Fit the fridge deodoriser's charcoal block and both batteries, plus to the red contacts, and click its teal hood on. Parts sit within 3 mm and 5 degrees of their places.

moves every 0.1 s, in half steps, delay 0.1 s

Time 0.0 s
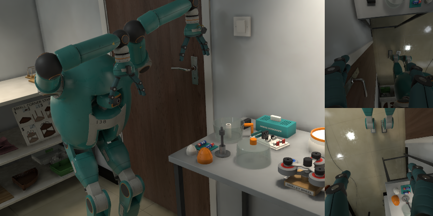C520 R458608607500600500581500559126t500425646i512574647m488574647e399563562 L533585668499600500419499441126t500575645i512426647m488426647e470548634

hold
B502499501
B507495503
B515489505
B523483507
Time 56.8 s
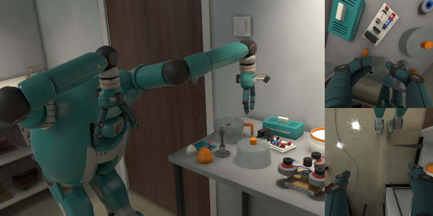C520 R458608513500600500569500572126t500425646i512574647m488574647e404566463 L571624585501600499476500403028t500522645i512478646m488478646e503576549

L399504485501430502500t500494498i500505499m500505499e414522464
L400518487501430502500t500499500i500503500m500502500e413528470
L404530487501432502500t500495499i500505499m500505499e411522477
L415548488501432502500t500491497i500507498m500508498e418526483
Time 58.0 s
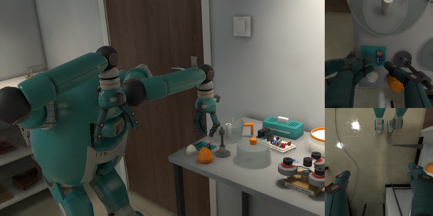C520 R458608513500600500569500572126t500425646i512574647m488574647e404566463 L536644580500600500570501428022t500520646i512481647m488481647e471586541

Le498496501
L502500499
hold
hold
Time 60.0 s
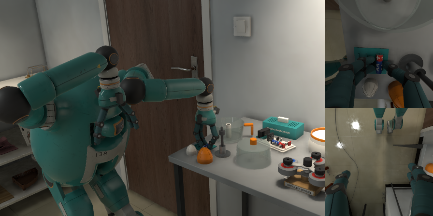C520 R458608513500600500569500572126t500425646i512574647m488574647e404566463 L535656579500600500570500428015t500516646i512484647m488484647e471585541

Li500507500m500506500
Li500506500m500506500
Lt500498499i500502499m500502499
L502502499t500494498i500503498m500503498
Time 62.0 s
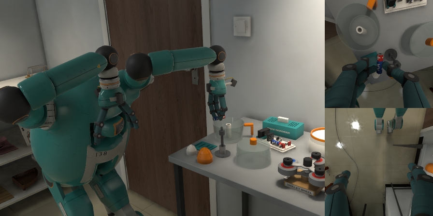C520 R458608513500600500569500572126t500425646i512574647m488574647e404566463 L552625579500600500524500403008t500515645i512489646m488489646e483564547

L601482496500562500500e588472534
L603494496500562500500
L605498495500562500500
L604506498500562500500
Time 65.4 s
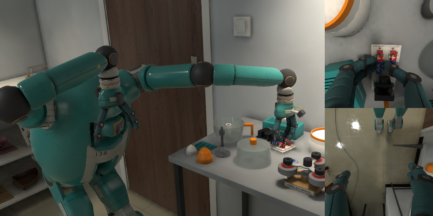C520 R458608513500600500569500572126t500425646i512574647m488574647e404566463 L608652572500600500415500447018t500519645i512484646m488484646e534583571

L500482500500498500500t500496500
L500484500500496500500t500496500
L500490500t500496500i500504500m500504500
Lt500496500i500504500m500504500
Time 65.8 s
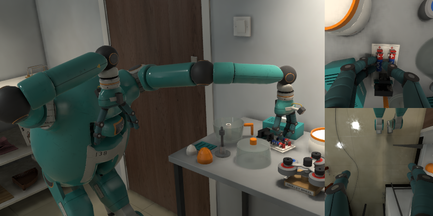C520 R458608513500600500569500572126t500425646i512574647m488574647e404566463 L608648572500600500416500446010t500514645i512487646m488487646e534582571

L498504501t500496500i500504500m500504500
L499510498t500496500i500505500m500505500
L499514498t500496500i500505500m500505500
L500514500t500496500i500505500m500505500
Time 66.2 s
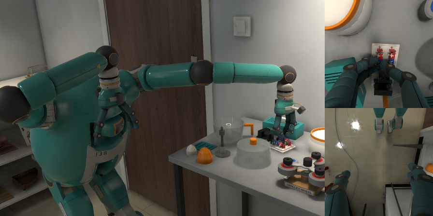C520 R458608513500600500569500572126t500425646i512574647m488574647e404566463 L608649572500600500416500446001t500510645i512492646m488492646e534583571

L500514500t500499499i500501499m500501499
L500520500t500496498i500503498m500503498
L500524500
L498526501
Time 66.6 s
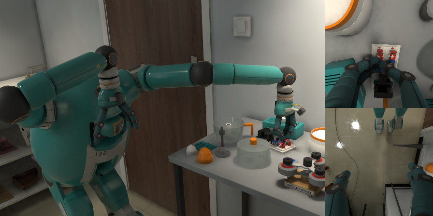C520 R458608513500600500569500572126t500425646i512574647m488574647e404566463 L608650572500600500416500446000t500509645i512493646m488493646e534584571

L498526501
L498526501
hold
L500526500
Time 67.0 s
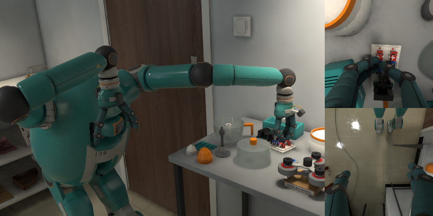C520 R458608513500600500569500572126t500425646i512574647m488574647e404566463 L608651572501600500416501446000t500508644i512492646m488492646e534584571

hold
hold
L500508500501502502500
L500488500t500498499i500503499m500503499
L500468500t500499500i500501500m500501500
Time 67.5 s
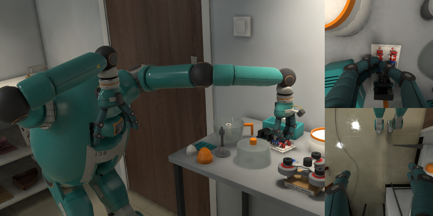C520 R458609513500600500569500572126t500425646i512574647m488574647e404566463 L608651572500600500416500446000t500507644i512493646m488493646e534584571

L499450504t500502500i500498500m500498500
L503436518500494500500t500511501i500489501m500489501
L510432534500486500500t500514501i500486501m500486501
Re500500500 L524444564500482500500t500512501e521470542
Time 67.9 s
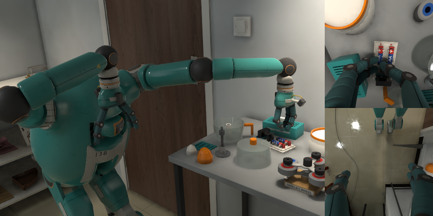C520 R458608513500600500569500572126t500425646i512574647m488574647e404566463 L609638576500600500418500442011t500515645i512487646m488487646e534578573

L531464587500480500500e531482553
L531482595500480500500e534492557
L527494584500484500500m500498500
L521498563500488500500t500501500i500499500
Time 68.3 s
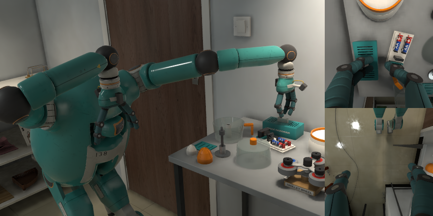C520 R458608513500600500569500572126t500425646i512574647m488574647e404566463 L616633594500600500427500432025t500521645i512480647m488480647e541576585

L514502540500492500500
L508498520500496500500
L503500511
L502500506500498500500
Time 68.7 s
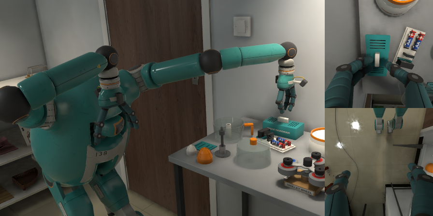C520 R458608513500600500569500572126t500425646i512574647m488574647e404566463 L618633600500600500430500429026t500522645i512479647m488479647e543577589

L501500504
hold
hold
hold
L499520504
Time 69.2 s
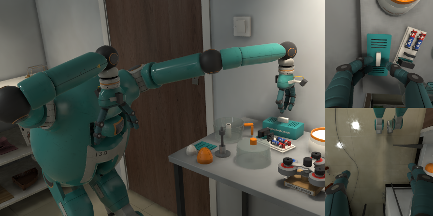C520 R458608513500600500569500572126t500425646i512574647m488574647e404566463 L618633601500600500430500428026t500522645i512479647m488479647e544577590

L496538507
L496548507
L497544505e497514490
L499534502e501512496
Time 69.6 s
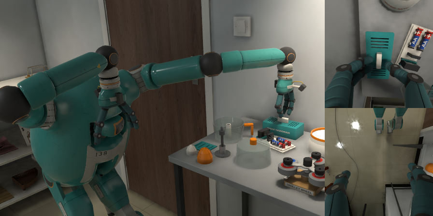C520 R458608513500600500569500572126t500425646i512574647m488574647e404566463 L617640602500600500430500428026t500522645i512479647m488479647e544580587

L500522500e497506497
L500512500
hold
hold
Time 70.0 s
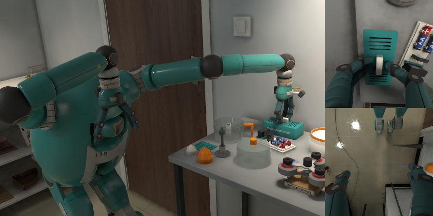C520 R458608513500600500569500572126t500425646i512574647m488574647e404566463 L617645602500600500430500428026t500522645i512479647m488479647e544581587

Lt500496500i500504500m500504500
Lt500495500i500505500m500505500
Li500505500m500505500
Lt500495500i500505500m500505500
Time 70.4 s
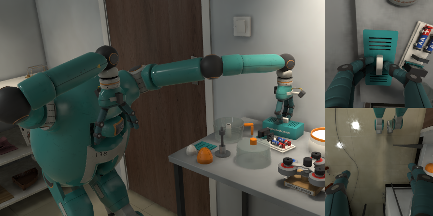C520 R458608513500600500569500572126t500425646i512574647m488574647e404566463 L617645602500600500430500428018t500518645i512483647m488483647e544581587

Lt500495500i500505500m500505500
Li500505500m500505500
Lt500501500i500505500m500505500
Lt500499499i500501499m500501499
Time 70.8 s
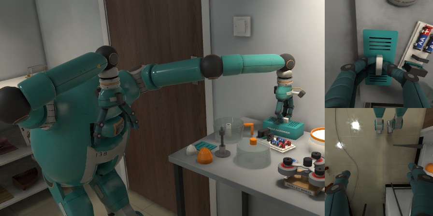C520 R458608513500600500569500572126t500425646i512574647m488574647e404566463 L617645602500600500430500428012t500516646i512487647m488487647e544581587

Lt500490496i500506497m500506497
Lt500481492i500511495m500510495
L500496500t500478489i500515493m500515493
L500478500t500480490
L499456498i500516493
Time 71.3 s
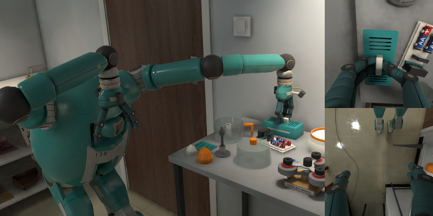C520 R458608513500600500569500572126t500425646i512574647m488574647e404566463 L617644602500600500430500428008t500513645i512488646m488488646e544580587

L498434494502504499500
L498420488502510499500
L496434472500520500500
L494458460500526500500
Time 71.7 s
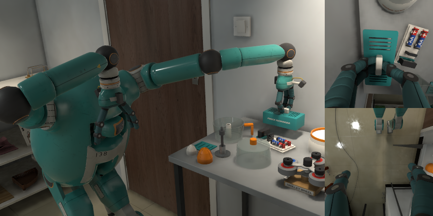C520 R458608513500600500569500572126t500425646i512574647m488574647e404566463 L617630600500600501427501432008t500513645i512488646m488488646e542574588

L494486460500522500500
L495504470500516500500
L497512484500510500500e498496494
L500510494e502498499
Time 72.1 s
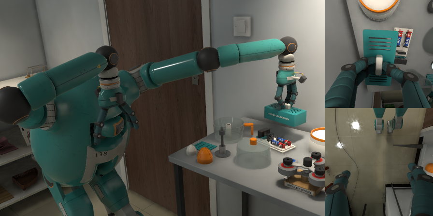C520 R458608513500600500569500572126t500425646i512574647m488574647e404566463 L616628593500600501417501444008t500513645i512488646m488488646e541574586

L499504498498502501500
L500506500
hold
hold
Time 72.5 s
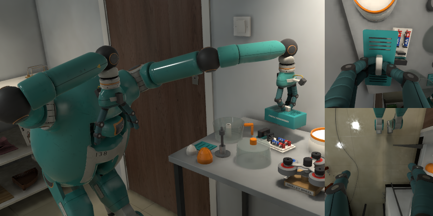C520 R458608513500600500569500572126t500425646i512574647m488574647e404566463 L616629593500600500416500445008t500513645i512488646m488488646e541574586

hold
L484500482
L466500464502500499500
L451500448
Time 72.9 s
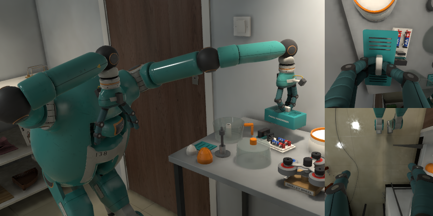C520 R458608513500600500569500572126t500425646i512574647m488574647e404566463 L614629590500600500416500445008t500513645i512488646m488488646e538573580

L446500445501502498500e446480433
L448506445e444484440
L454514453e456494453
L473530475497498503500e478506475
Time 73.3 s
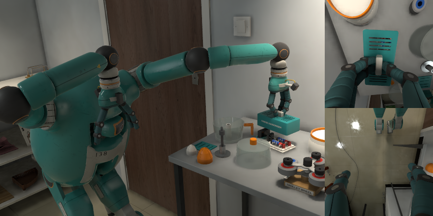C520 R458608513500600500569500572126t500425646i512574647m488574647e404566463 L603630579502600501416502446008t500513645i512488646m488488646e526570567

L495542497494498506500e504514501
L507544515490500507500
L508534514486500508500
L505522511
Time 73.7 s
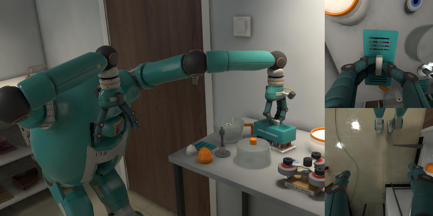C520 R458608513500600500569500572126t500425646i512574647m488574647e404566463 L601638578498600495416495445008t500513645i512488646m488488646e530573570

L503514503
L501508496
L503504495
L503502495
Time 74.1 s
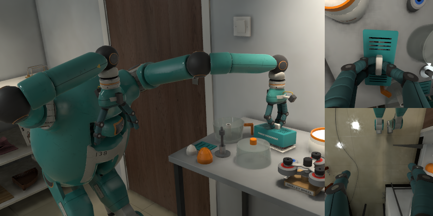C520 R458608513500600500569500572126t500425646i512574647m488574647e404566463 L602641578496600493417493445008t500513645i512488646m488488646e531574570

L503504495503502503500
L502504493506502505500
L500504494506500505500
L496502495
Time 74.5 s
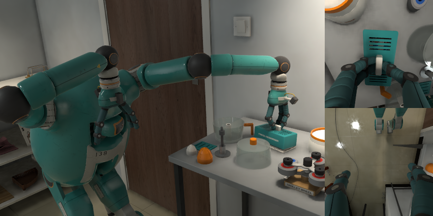C520 R458608513500600500569500572126t500425646i512574647m488574647e404566463 L602642577494600495416492446008t500513645i512488646m488488646e532576571

L493502498502500499500
L493502496503500495500
L492502494506500492500
L493504496507500489500
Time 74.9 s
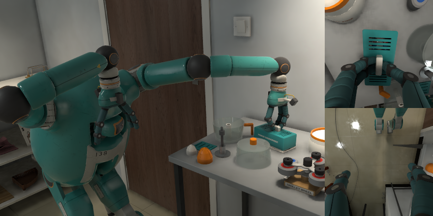C520 R458608513500600500569500572126t500425646i512574647m488574647e404566463 L601642577496600498416495446008t500513645i512488646m488488646e529576567

L495504497505500490500
L498506499
L500510500501500498500
L500514500
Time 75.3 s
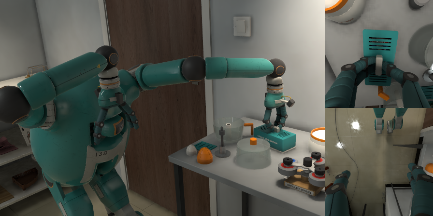C520 R458608513500600500569500572126t500425646i512574647m488574647e404566463 L600643576501600501416502445008t500513644i512488646m488488646e526576564

L500518500e502502499
L502522499
L502524499
L502528499
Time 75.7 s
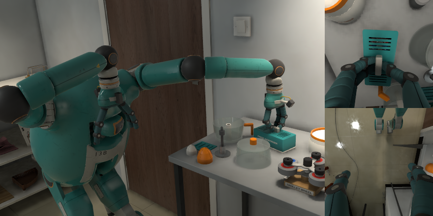C520 R458608513500600500569500572126t500425646i512574647m488574647e404565463 L600643577502600501416503446008t500513644i512487646m488487646e526576564

L502532499
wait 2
L502516499
L502502499t500486494i500512496m500512496
L499500498t500495498i500504499m500504499
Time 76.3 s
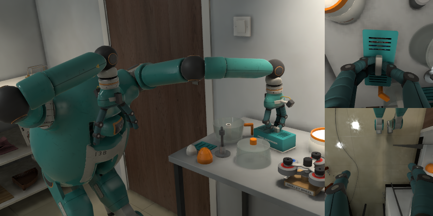C520 R458609513500600500569500572126t500425646i512574647m488574647e404566463 L600643577502600501416502446008t500513644i512487646m488487646e526576564

L499500498t500501500i500499500m500499500
Lt500502500i500498500m500498500
Lt500503500i500497500m500497500
Lt500503500i500497500m500497500
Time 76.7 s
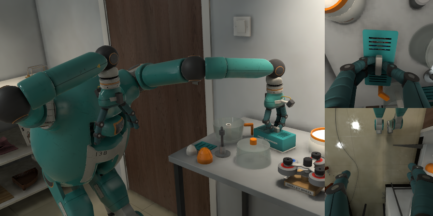C520 R458608513500600500569500572126t500425646i512574647m488574647e404565463 L600643576502600502416502446013t500515644i512485646m488485646e525576564

hold
Lt500502500i500498500
Lt500502500
hold
L501496502t500505500i500496500m500496500
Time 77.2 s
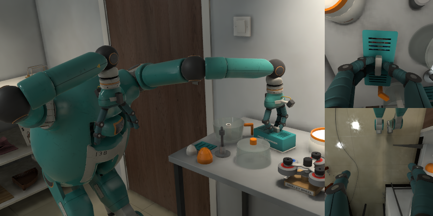C520 R458608513500600500569500572126t500425646i512574647m488574647e404565463 L600643576502600502416502446018t500518644i512483646m488483646e525576564

L500474500t500516500i500487500m500487500
L503446497t500521501i500480500m500480500
L509428487t500516501e503468516
L513424479t500509501i500489500e509468522
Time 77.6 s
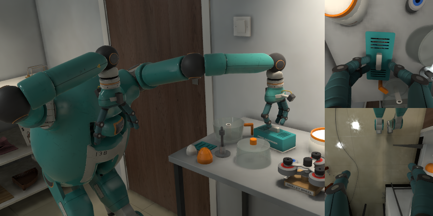C520 R458608513500600500569500572126t500425646i512574647m488574647e404566463 L601633575502600501416502446052t500536645i512467646m488467647e525572566

L513438479
L509456483
L507474489
L505486494
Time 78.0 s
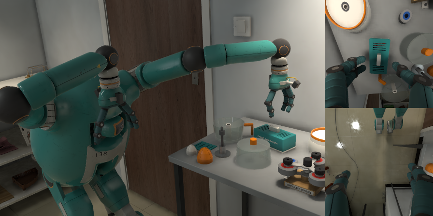C520 R458608513500600500569500572126t500425646i512574647m488574647e404566463 L603623571502600501416502446059t500539646i512462646m488463646e527569569

L501494498
L501498498
hold
L500500500
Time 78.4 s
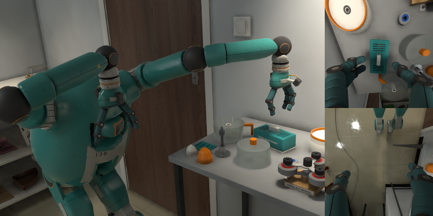C520 R458608513500600500569500572126t500425646i512574647m488574647e404566463 L604622571502600501416502446059t500539646i512462646m488463646e528569570

hold
hold
hold
hold
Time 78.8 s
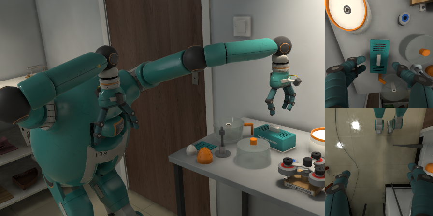C520 R458608513500600500569500572126t500425646i512574647m488574647e404566463 L604622571502600501416502446059t500539646i512462646m488463646e528568570

hold
hold
hold
hold
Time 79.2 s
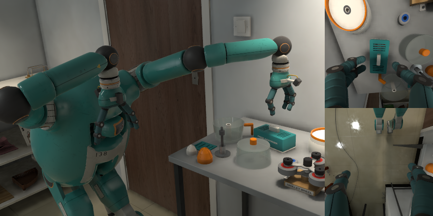C520 R458608513500600500569500572126t500425646i512574647m488574647e404566463 L604622571502600501416502446059t500539646i512462646m488463646e528568570

done
